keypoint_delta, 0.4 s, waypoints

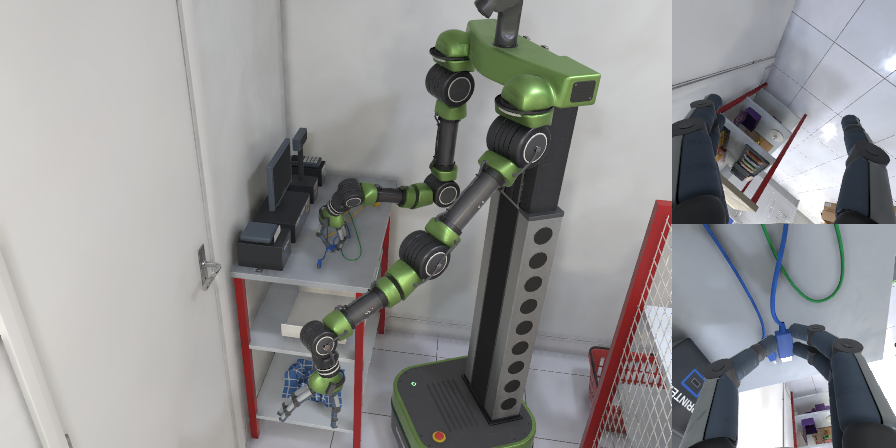R -17 1192 1785, 1 100 0, 91 -1 -40, 11, tips 0 -14 144, 12 14 146, -12 14 146. L -71 1262 1091, -40 88 -27, 88 45 18, 126, tips 0 75 145, 12 -74 147, -12 -74 147. Base. Camera 2116, 0 53 85, 100 0 0

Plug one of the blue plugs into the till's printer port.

R491472577515500505483501498t500538473i500468481m500466481 L500500500
